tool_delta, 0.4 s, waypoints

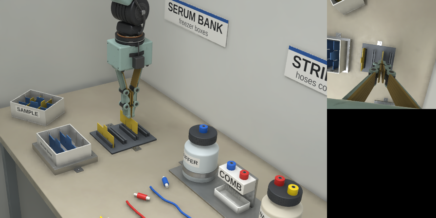R -80 751 1416, 0 100 0, 82 0 58, 1. Camera 1667, 2 46 89, 100 -4 0

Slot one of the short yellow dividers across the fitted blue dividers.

R506452447500500529499
